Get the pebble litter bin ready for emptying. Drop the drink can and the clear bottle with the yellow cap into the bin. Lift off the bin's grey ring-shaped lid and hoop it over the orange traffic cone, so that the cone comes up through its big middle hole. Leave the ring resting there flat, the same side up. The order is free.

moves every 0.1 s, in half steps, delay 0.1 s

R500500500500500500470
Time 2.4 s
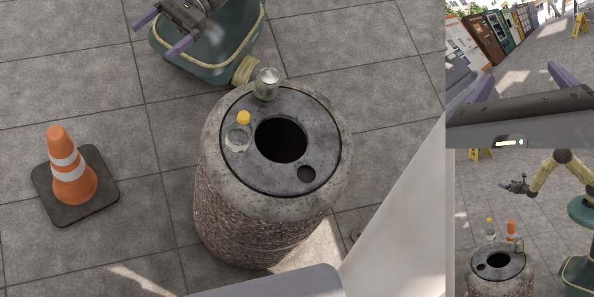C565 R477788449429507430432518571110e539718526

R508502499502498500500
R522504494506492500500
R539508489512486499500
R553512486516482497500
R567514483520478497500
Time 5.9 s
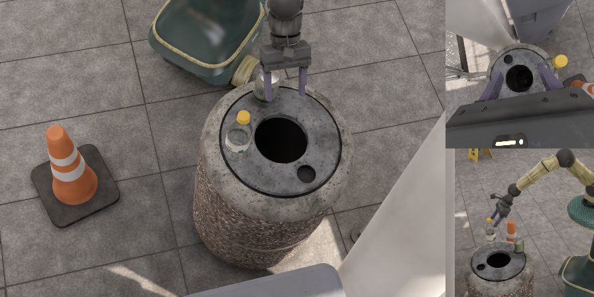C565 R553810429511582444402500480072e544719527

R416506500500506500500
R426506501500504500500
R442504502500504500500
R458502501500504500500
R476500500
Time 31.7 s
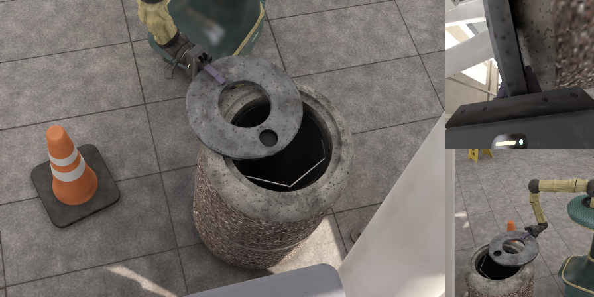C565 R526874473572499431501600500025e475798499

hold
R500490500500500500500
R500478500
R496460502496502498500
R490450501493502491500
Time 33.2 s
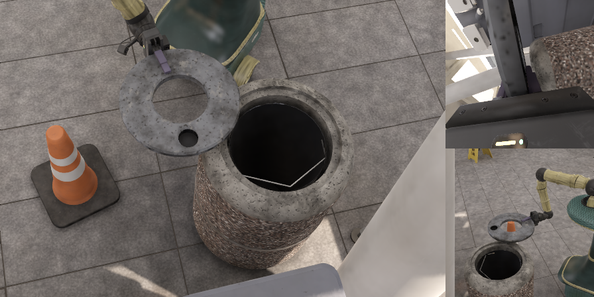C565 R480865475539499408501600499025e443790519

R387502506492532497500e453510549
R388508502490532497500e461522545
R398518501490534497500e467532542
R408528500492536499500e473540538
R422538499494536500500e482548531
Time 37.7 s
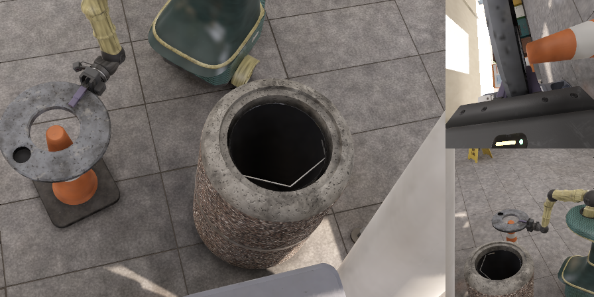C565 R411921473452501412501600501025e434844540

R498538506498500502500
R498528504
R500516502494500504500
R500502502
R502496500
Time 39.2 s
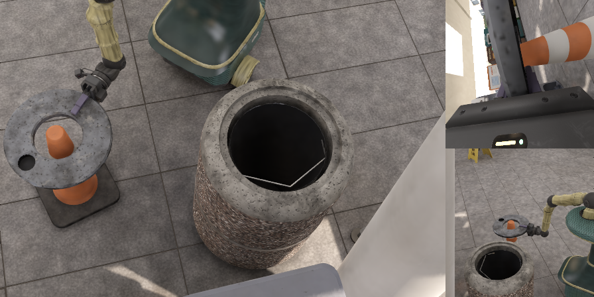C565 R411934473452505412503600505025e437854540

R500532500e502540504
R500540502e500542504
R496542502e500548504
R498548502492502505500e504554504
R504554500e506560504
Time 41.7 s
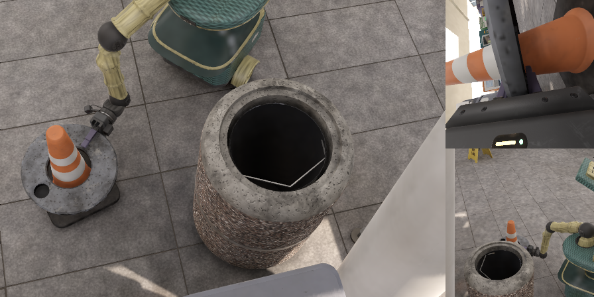C565 R411998473452506413503600505025e438918540

R498538500e498544502
R500538500e500546502
R502538500e500544502
R500540500e500546502
R498538500e498544504
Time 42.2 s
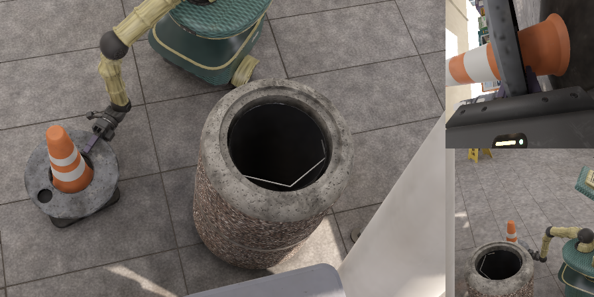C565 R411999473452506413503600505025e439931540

R496534500e496542504
R496530500e494536502
R498526500e494532502
R500518500e500528504
R502512500e502520506
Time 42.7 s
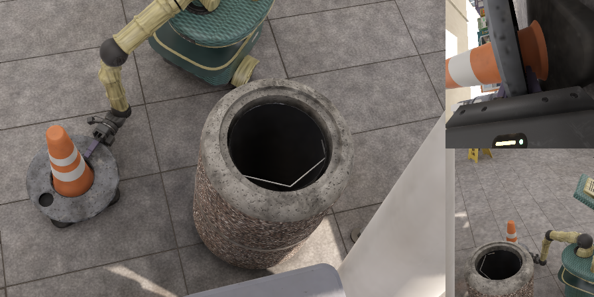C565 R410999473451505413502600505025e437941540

R502504500e504512506
Re504506504
hold
hold
hold
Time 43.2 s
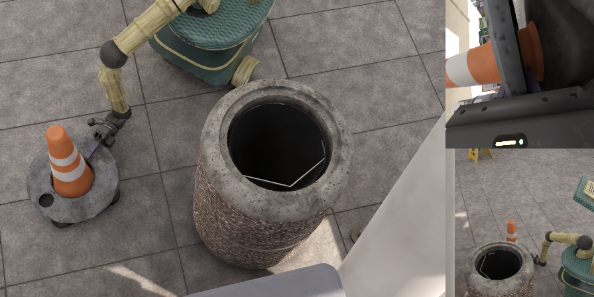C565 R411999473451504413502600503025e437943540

R500494500494498504529
R500498500502498500500
R502502502
R502500504500500500500
hold
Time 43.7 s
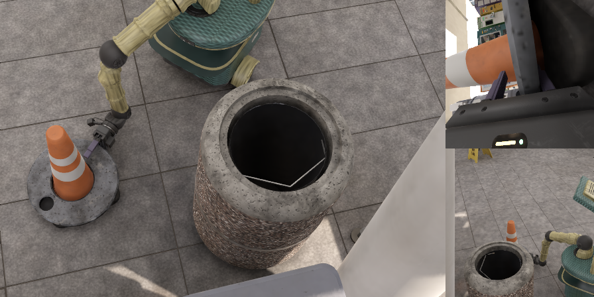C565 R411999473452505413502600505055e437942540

R505500510
R512500523
R519500537
R523500544
R525500546
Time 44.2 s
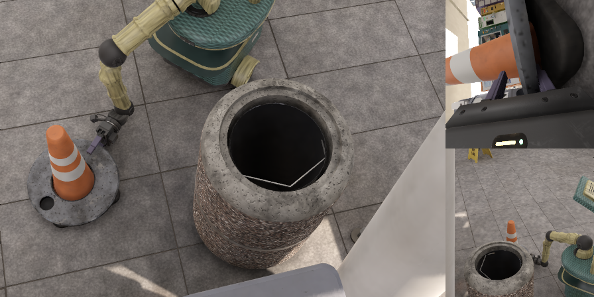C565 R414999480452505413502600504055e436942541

R527500548
R527500548
R527500548500500500540e491506519
R525492544500500500540e489500519
R525480544500500500540
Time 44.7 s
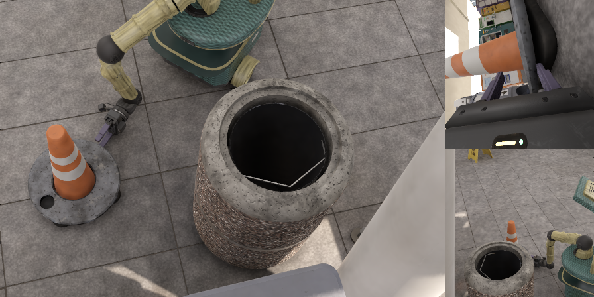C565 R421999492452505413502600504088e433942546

R521464538500500500522
R518450531
R514448523e477462510
R509460517e474474528
R503476510e480486527
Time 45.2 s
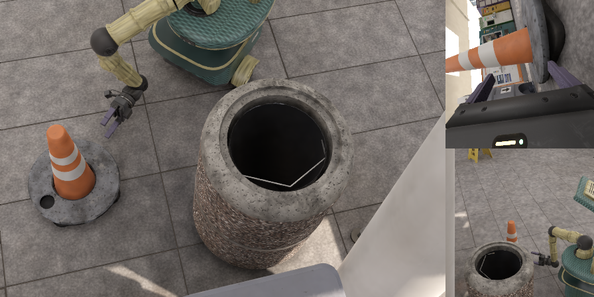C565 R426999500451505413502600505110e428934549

hold
hold
hold
hold
hold
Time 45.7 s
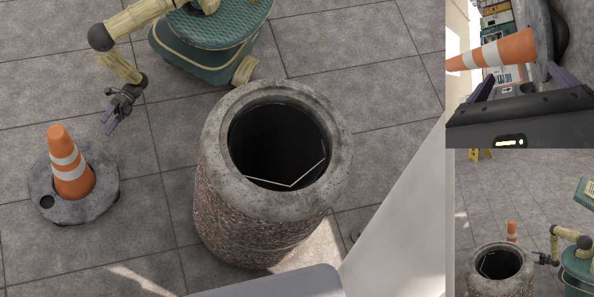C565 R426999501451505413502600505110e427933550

hold
hold
hold
hold
hold
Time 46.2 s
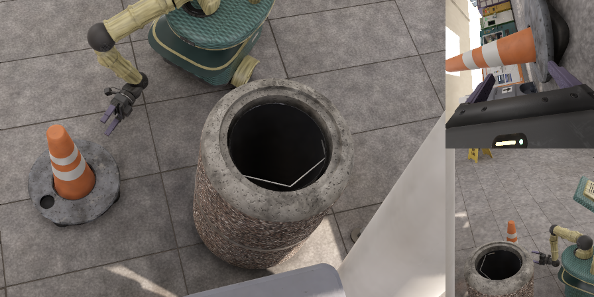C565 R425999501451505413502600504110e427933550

hold
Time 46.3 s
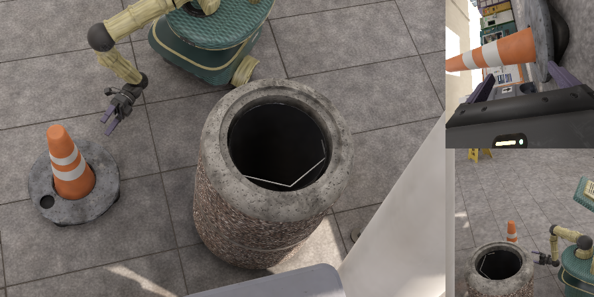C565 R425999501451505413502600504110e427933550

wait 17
R502498500
hold
hold
R502500498
done
